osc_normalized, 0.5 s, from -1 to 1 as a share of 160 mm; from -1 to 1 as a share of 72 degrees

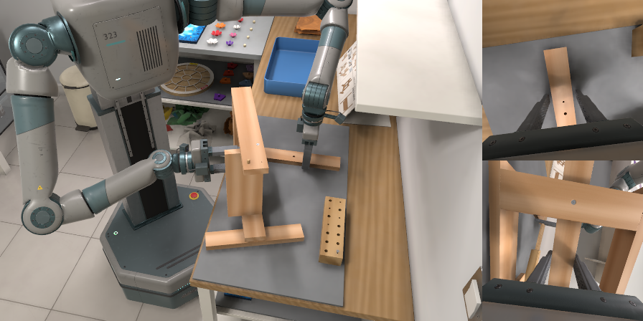R 429 183 958, 46 89 1, -6 2 100, 50. L 427 420 827, 0 0 -100, 72 -69 0, 67. Base. Camera 1152 -303 1818, -60 38 -71, 54 84 -1

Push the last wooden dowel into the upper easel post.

[0.002, 0.000, 0.004, -0.002, -0.009, 0.008, 0.38, 0.000, -0.005, -0.002, 0.000, 0.000, 0.000, -0.05, 0.000, 0.000, 0.000]
